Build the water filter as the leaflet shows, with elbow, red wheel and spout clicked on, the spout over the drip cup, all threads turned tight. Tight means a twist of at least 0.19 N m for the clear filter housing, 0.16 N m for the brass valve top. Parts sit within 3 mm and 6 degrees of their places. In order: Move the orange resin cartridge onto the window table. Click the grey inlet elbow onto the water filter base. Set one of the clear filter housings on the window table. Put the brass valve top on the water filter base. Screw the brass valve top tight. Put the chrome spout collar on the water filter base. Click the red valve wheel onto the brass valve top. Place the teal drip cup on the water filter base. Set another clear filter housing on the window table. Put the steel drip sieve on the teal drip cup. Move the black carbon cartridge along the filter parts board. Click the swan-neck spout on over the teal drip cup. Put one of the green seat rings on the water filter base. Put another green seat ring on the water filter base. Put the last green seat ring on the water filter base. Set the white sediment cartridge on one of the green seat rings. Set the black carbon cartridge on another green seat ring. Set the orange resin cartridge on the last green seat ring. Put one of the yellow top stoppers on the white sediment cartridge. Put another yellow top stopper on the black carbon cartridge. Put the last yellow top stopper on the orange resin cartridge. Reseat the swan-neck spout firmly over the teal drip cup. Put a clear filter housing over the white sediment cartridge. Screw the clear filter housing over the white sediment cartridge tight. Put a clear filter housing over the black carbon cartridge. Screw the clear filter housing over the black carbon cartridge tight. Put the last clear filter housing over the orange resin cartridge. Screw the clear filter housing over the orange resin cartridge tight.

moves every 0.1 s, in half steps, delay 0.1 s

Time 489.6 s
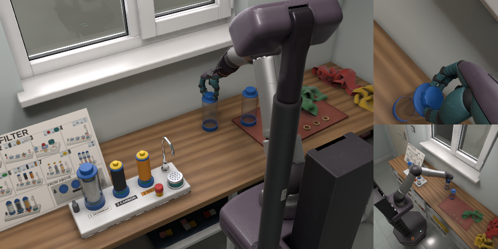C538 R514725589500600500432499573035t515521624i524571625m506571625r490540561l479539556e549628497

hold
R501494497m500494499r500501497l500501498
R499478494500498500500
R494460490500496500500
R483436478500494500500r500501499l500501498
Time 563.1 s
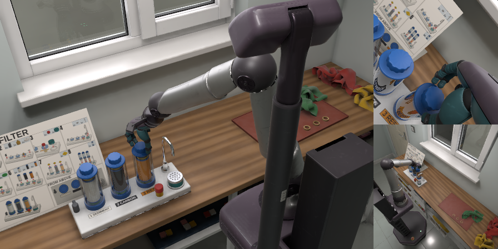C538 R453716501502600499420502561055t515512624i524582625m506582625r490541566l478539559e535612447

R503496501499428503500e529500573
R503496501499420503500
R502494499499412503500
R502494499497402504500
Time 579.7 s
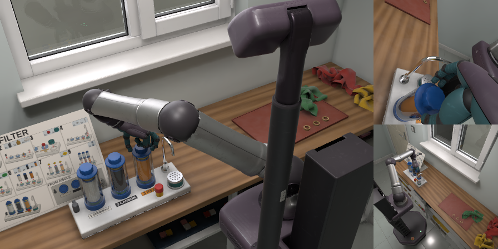C538 R453716502500600500599500513066t515506624i524588625m507587625r490540566l479539559e491643440

R505438497500496500500t500493500
R507424496500492500500i500502500
R509426495500484500500
R512436493500476500500
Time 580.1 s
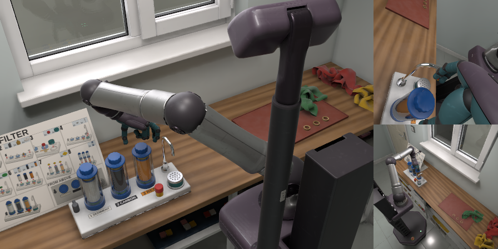C538 R453706502500600500599500516079t515500624i524594625m507594625r490540566l479539559e494639441

R516450491500466500500
R519458489500460500500
R519462489500456500500
R519464489500456500500
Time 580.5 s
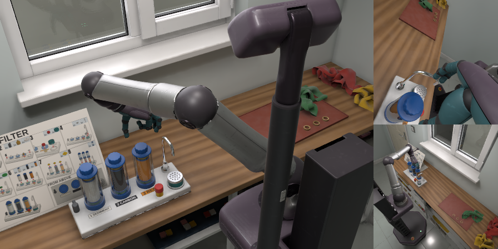C538 R455698500500600500594500535080t515500624i524594625m507594625r490540566l479539559e500633437

R519464489500456500500
R520466487502456499500
R520466487502456499500
R518468488500456500500
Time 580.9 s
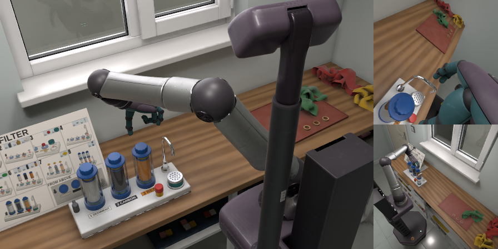C538 R458692499500600500581500558080t515499624i524594625m507594625r490540566l479539559e509625433

R519468489501456502500
R519468489501454502500
R521468488500454500500
R518468488500456500500
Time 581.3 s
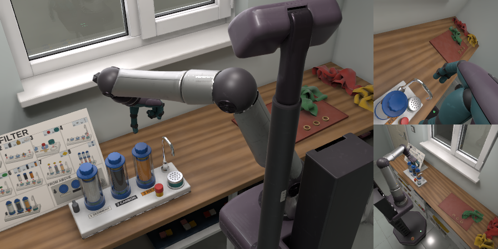C538 R461687497500600500563500578080t515499624i524594625m507594625r490540566l479539559e521619432

R518470488500458500500
R516474488500460500500
R517484490500464500500
R514494492500470500500
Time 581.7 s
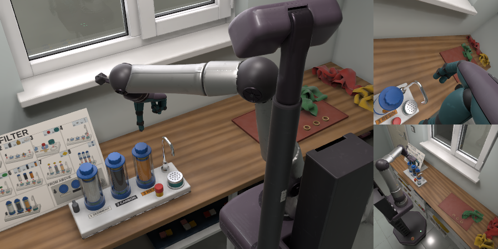C538 R464682495500600500541500591080t515499624i524594625m507594625r490540566l479539559e533613433

R510502494500478500500
R509508495500484500500
hold
R504504500
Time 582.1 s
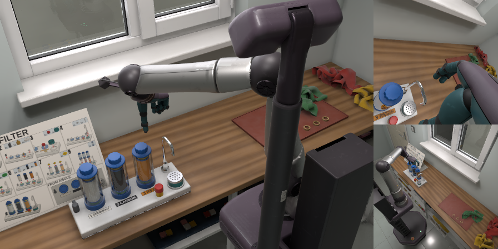C538 R465682494500600500529500596080t515499624i524594625m507594625r490540566l479539559e540611435

R503502501501498502500
R503500501
hold
R504498500500500500500
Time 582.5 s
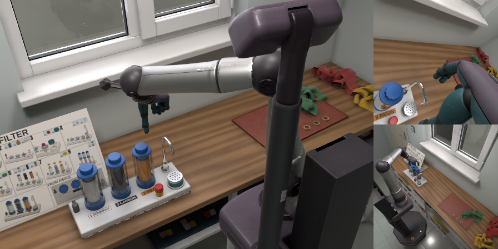C538 R465683494500600500527500596080t515499624i524594625m507594625r490540566l479539559e541611435

hold
hold
hold
hold
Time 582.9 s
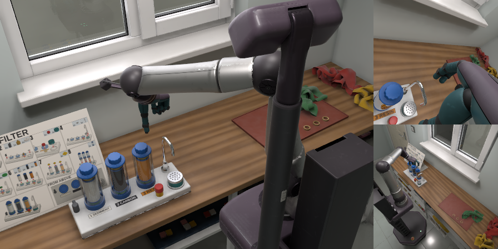C538 R466683494500600500527500596080t515499624i524594625m507594625r490540566l479539559e542611435

hold
hold
hold
hold
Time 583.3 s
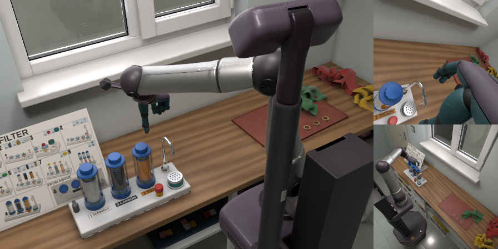C538 R466683494500600500528500596080t515499624i524594625m507594625r490540566l479539559e542611435

done
